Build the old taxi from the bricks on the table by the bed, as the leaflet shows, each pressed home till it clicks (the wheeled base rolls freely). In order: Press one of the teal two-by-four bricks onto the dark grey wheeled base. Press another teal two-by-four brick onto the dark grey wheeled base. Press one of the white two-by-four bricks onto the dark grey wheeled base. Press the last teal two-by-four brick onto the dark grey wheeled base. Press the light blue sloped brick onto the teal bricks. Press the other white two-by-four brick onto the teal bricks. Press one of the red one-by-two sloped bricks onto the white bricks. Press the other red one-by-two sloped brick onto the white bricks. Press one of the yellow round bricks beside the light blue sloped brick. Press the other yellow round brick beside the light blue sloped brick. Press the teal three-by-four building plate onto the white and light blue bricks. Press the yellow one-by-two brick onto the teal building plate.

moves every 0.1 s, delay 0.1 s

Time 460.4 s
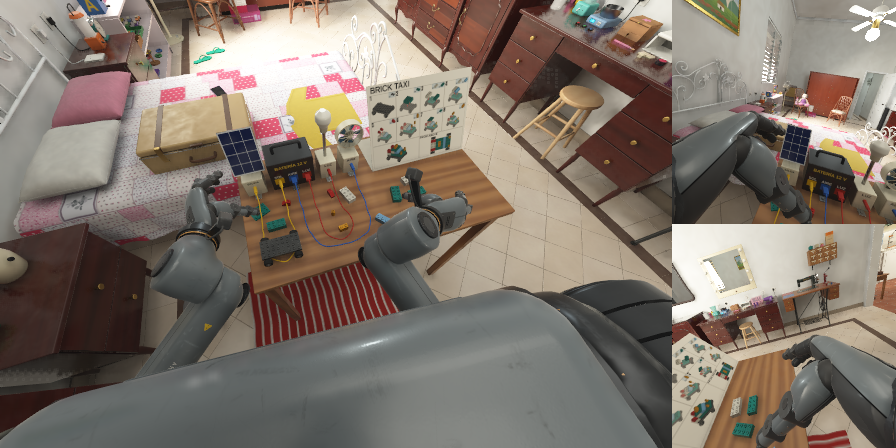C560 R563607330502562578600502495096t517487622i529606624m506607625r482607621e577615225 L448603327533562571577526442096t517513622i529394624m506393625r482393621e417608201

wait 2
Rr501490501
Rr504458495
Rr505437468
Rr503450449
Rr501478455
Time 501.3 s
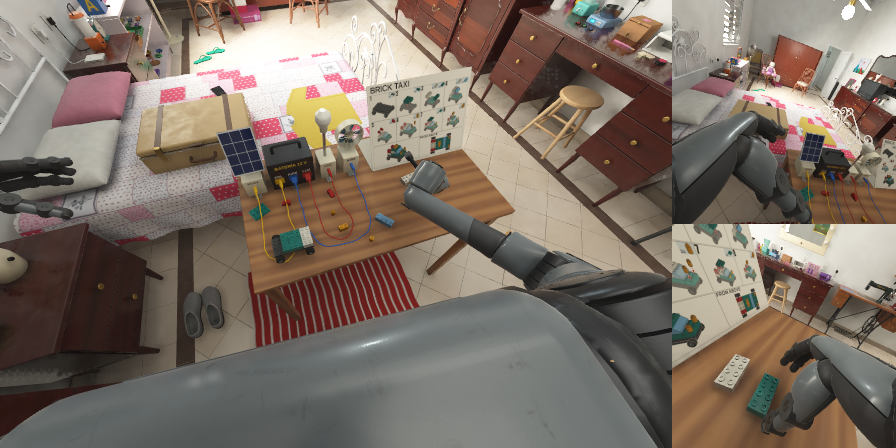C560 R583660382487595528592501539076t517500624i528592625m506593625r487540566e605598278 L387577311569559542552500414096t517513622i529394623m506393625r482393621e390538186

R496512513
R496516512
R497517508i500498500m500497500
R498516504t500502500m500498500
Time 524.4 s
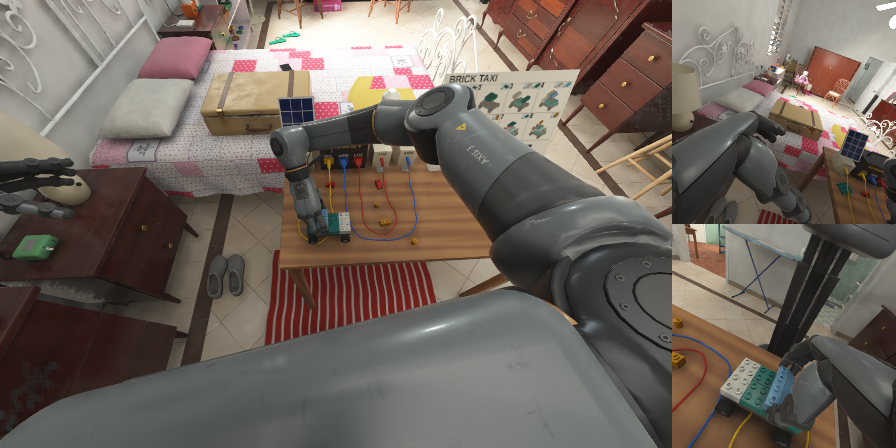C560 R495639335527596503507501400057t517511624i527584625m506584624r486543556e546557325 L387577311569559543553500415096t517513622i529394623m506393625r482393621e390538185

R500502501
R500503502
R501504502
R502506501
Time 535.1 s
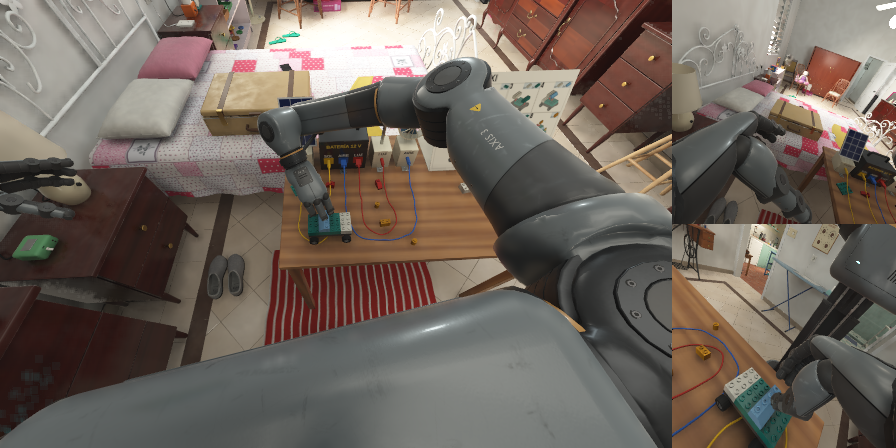C560 R497626336519598501541493409020t517529624i525565625m506565624r487540567e547549327 L387577311569559543553500415096t517513622i529394623m506393625r482393621e390538185

L501500502 B500500459
R502500501 B500500446
L503499502 B500500438
R502500500 B500500431
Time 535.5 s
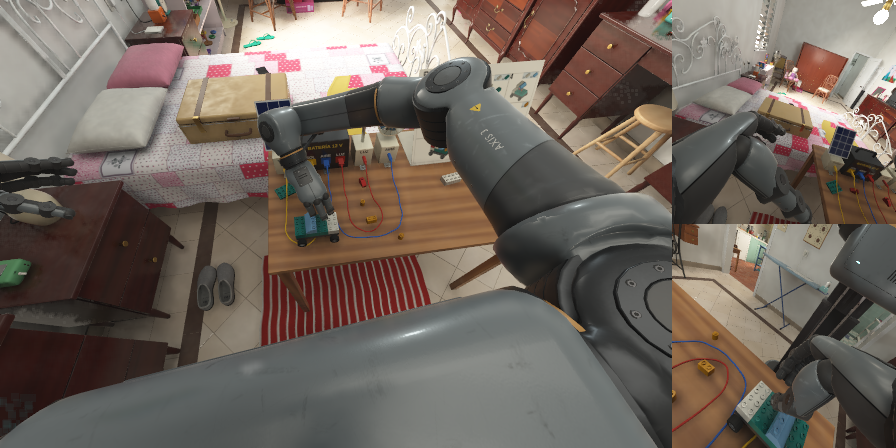C560 R497626336519598501541493409020t517529624i525565625m506565624r487540567e550549326 L387577312569559543553500415096t517513622i529394623m506393625r482393621e389538188

L501500500 B500500428
B500500427
B500500430
B500500435
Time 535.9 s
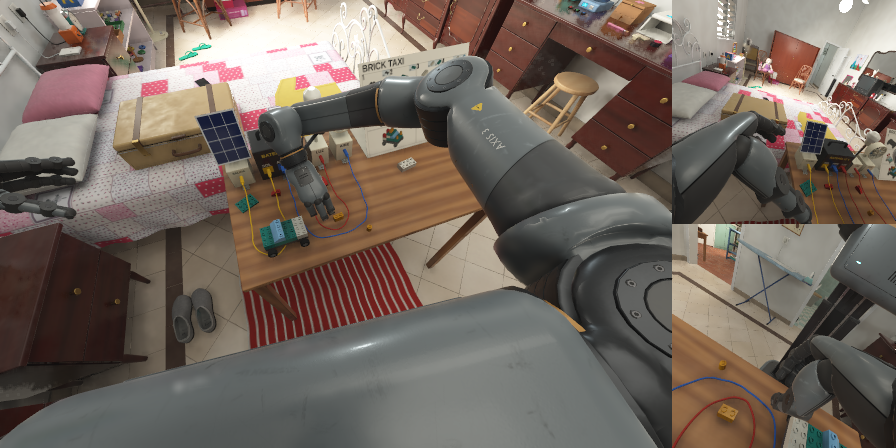C560 R497626336519598501541493409020t517529624i525565625m506565624r487540567e550549326 L388577312569559543553500415096t517513622i529394623m506393625r482393621e389538189

B500500444
B500500456
R499500499 L499500498 B500500470
B500500485
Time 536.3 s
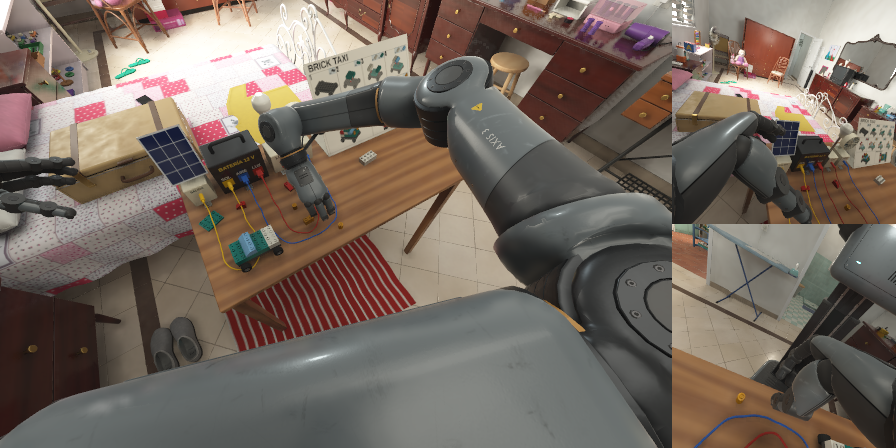C560 R497626336518598500541493409020t517529624i525565625m506565624r487540567e548549326 L387577312569559542552500415096t517513622i529394623m506393625r482393621e389538186

R498500499 L498500498
hold
hold
hold
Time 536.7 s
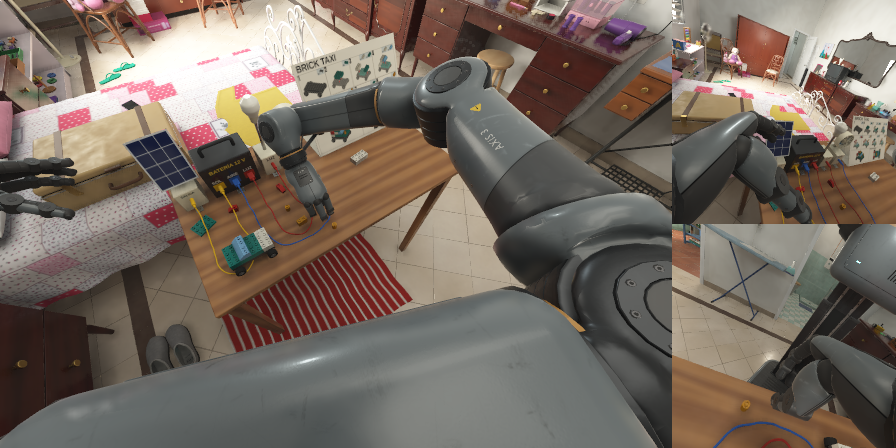C560 R497626336519598501541493409020t517529624i525565625m506565624r487540567e547549327 L387577312569559543553500415096t517513622i529394623m506393625r482393621e390538185

hold
hold
R499500499500501501500
R497501498500503503500
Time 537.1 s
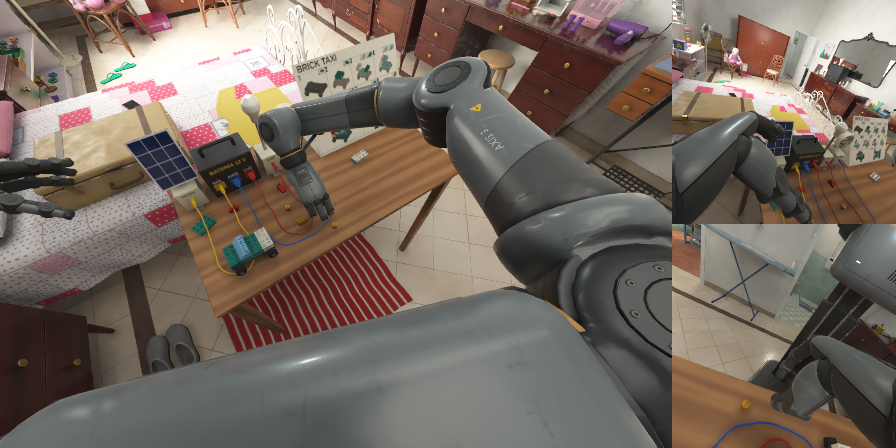C560 R497626336518598501541493409020t517529624i525565625m506565624r487540567e547549327 L387577311569559543553500415096t517513622i529394623m506393625r482393621e390538185

R494501498500505505500
R491501497499508507500e507499501
R488501496499511510500e512498501
R484499495499514513500e517496501
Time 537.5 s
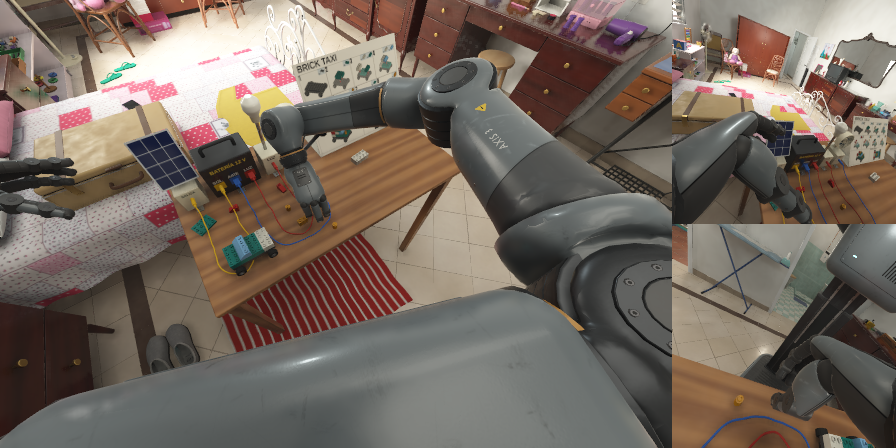C560 R493626334510599498532495405020t517529624i525565625m506565624r487540567e551549327 L387577311569559543553500415096t517513622i529394623m506393625r482393621e390538185

R480496496498518515500e519496501
R477493498497522516500e521499501
R474488501496526517500e524498500
R473483506495530517500e527499499
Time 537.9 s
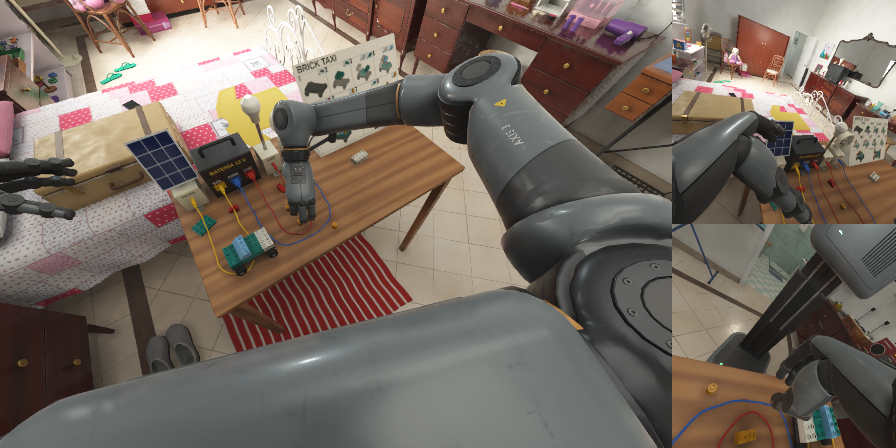C560 R483624333487599496505496400020t517529624i525565625m506565624r487540567e560547327 L387577312569559543553500415096t517513622i529394623m506393625r482393621e390538185

R473478512494534517500e530497497
R475473519493537517500e532498496
R479468528491541516500e534498494
R487465536489544515500e536497493
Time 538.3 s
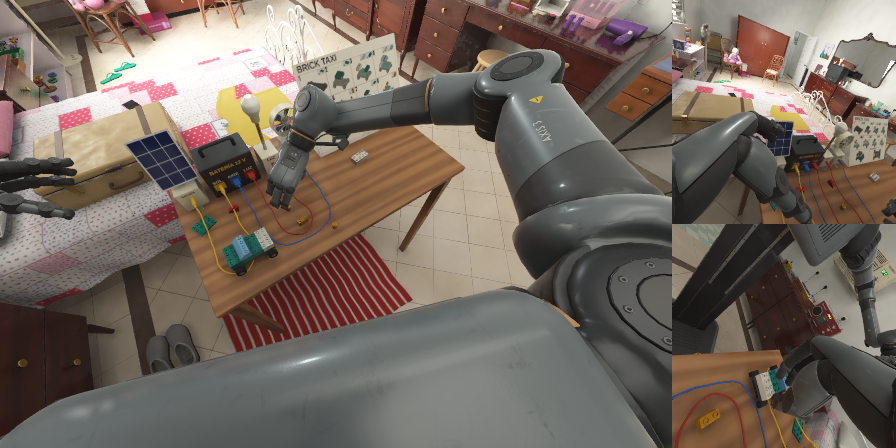C560 R471613339462592500457482412020t517529624i525565625m506565624r487540567e572546326 L387577311569559543553500415096t517513622i529394623m506393625r482393621e390538185

R497462546486547514500e538494489
R510460554483550513500e541494485
R527459562480553513500e544493481 Le500500500
R546458566477553513500e545490476
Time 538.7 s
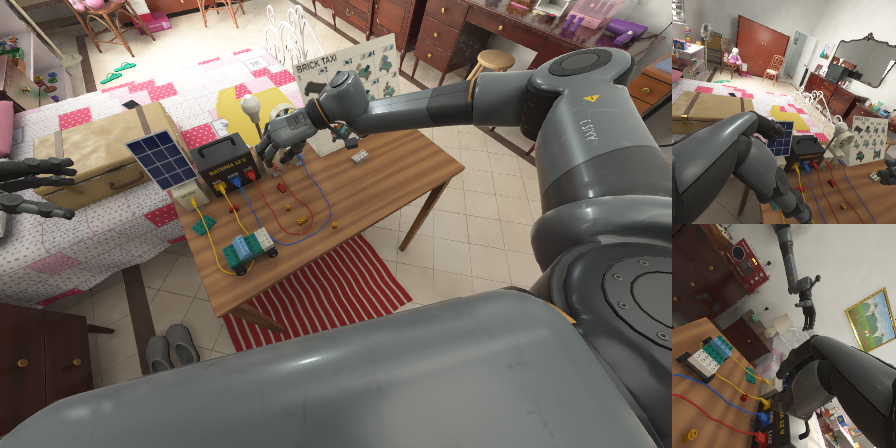C560 R470596360449585512417455467020t517529624i525565625m506565624r487540567e589543320 L387577311569559543552500415096t517513622i529394623m506393625r482393621e390538185

R563457563475551513500e547488470
R575457554475547514500e546488465
R581459542477542514500e543488461
R582459530479537514500
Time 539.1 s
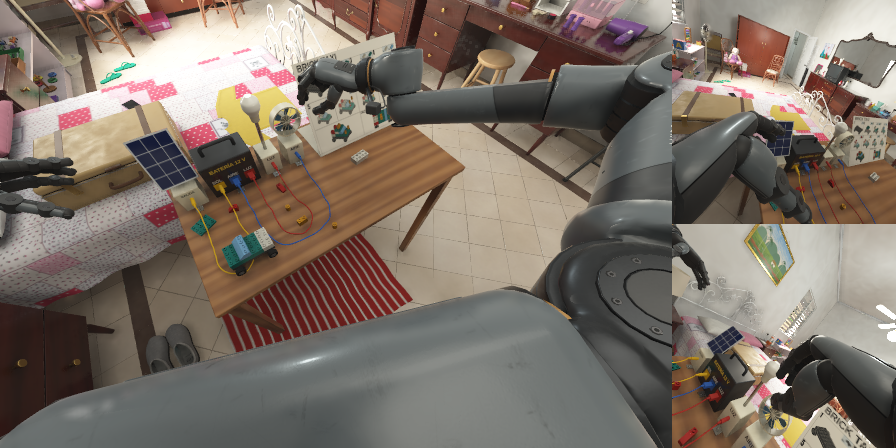C560 R498577386444580520433442546020t517529624i525565625m506565624r487540567e609537306 L387577311569559543552500415096t517513622i529394623m506393625r482393621e390538185

R579463518480533513500
R573467507481530512500e527480455
R566472498482526512500e522484456
R559478489482523510500e517483457
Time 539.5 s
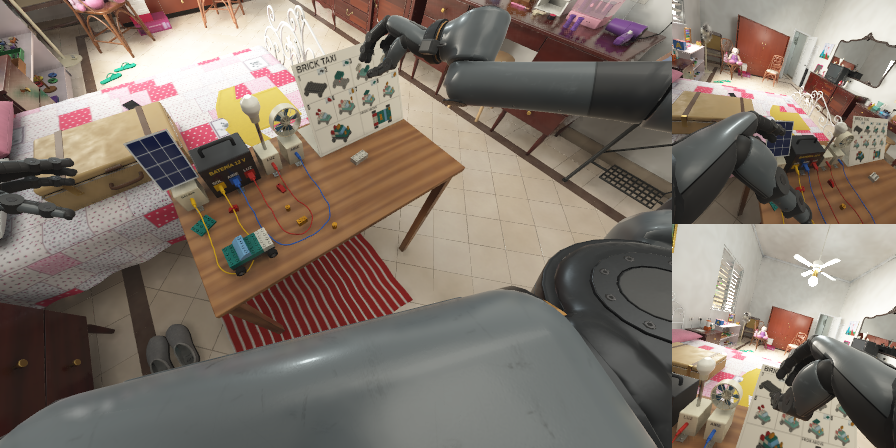C560 R530562394439576524476454585020t517529624i525565625m506565624r487540567e621529287 L387577311569559543553500415096t517513622i529394623m506393625r482393621e390538185

R552481484483521509500
R544486480484518508500
R536489477486515506500
R528492476487513505500
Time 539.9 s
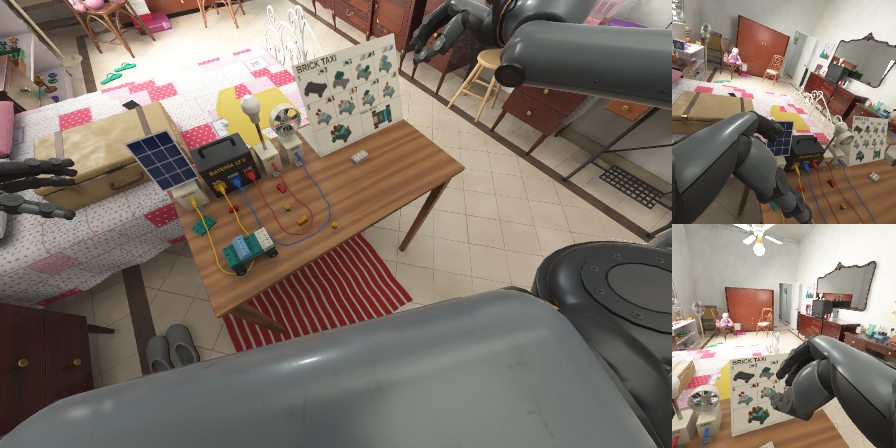C560 R550555388436573524505473596020t517529624i525565625m506565624r487540567e624523274 L387577311569559543553500415096t517513622i529394623m506393625r482393621e390538185

R522495477488511505500
R517496479490509504500e497488477
R512497482491507503500e496488480
R509500485492506502500
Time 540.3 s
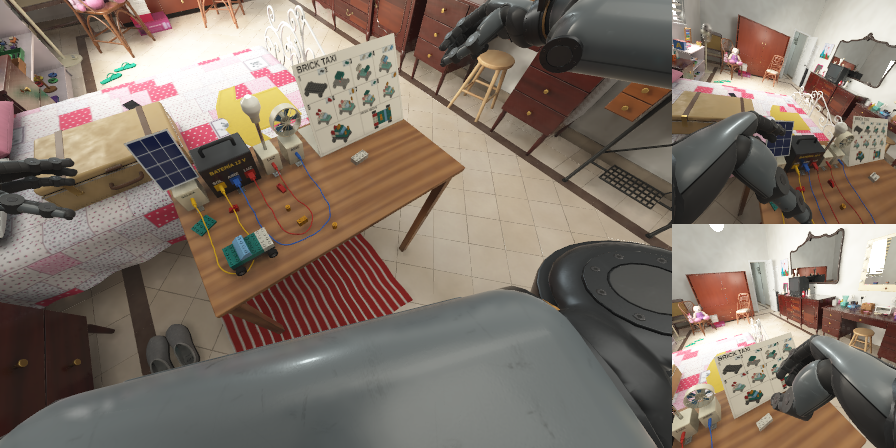C560 R561552378435572522523491597020t517529624i525565625m506565624r487540567e625517261 L387577312569559543553500415096t517513622i529394623m506393625r482393621e390538185

R506499489495504501500
R504500494497502501500
R502500497
hold
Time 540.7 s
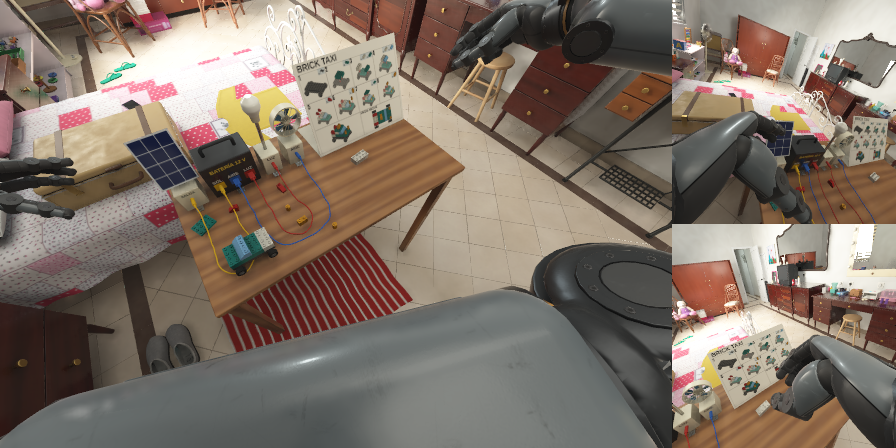C560 R564552373434573520529500596020t517529624i525565625m506565624r487540567e624514255 L387577312569559543553500415096t517513622i529394623m506393625r482393621e390538185

hold
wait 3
R499499500
hold
hold
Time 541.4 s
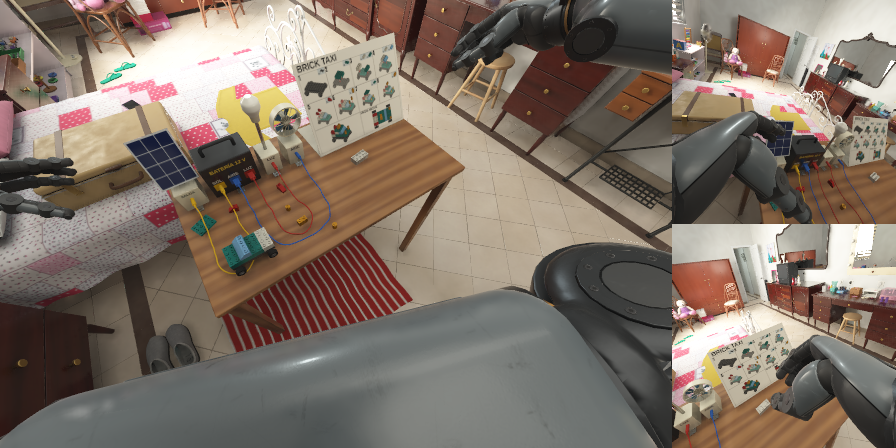C560 R564552373434573520529500596020t517529624i525565625m506565624r487540567e624514255 L387577311569559543553500415096t517513622i529394623m506393625r482393621e390538185

R499502501500501500500
R496512507501503502500
R492523513502505505500t500497500i500503500m500503500
R489529516503507506500t500491500i501508500m500509500
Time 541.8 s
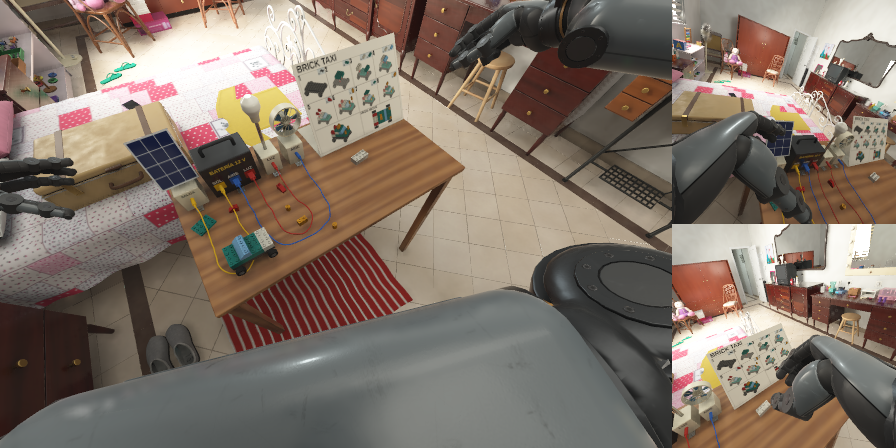C560 R562555375433571523532500595020t517529624i525565625m506565624r487540567e624515259 L387577312569559543553500415096t517513622i529394623m506393625r482393621e390538186

R488530517503508506500t500486500i501513500m500514500
R488532516503508507500t500483500i502516500m500516500
R487534516504508506500t500482500i502517500m500517500
R486536516504508505500t500485500i501514500m500514500
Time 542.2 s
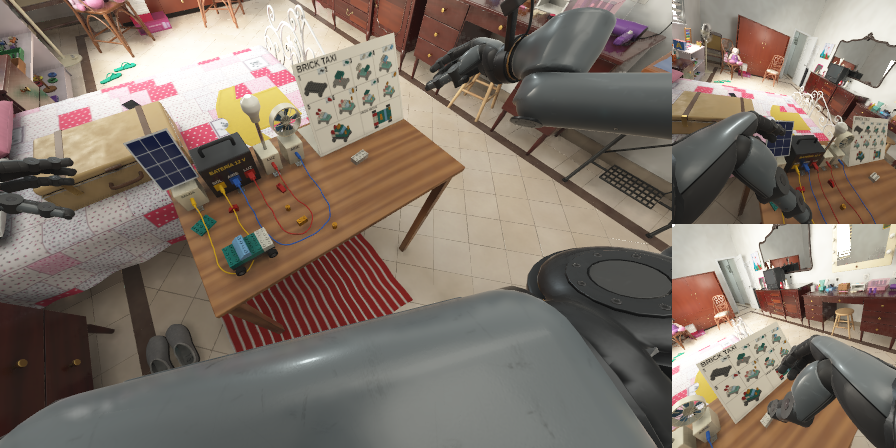C560 R557569382430564532542500591052t517512624i527581625m506582624r487540567e625522270 L387577311569559543553500415096t517513622i529394623m506393625r482393621e390538185

R486539518503509504500i501509500
R485543519502510503500
R484544519500511500500
R484544518498511497500
